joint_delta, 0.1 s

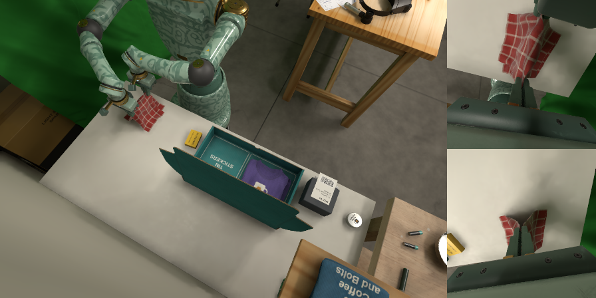R joints 92 6 -86 67 120 -113 -85, 555 -16 887, -5 -1 -100, 3 -100 1, 3. L joints 103 10 -101 101 116 -95 123, 432 -17 888, 5 0 -100, 4 -100 0, 3. Torso joints 265. Base. Camera 895 596 1864, -36 -16 -92, -46 89 2

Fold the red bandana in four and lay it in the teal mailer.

R523502503509532475511502 L529501508505536489510502 B500500500
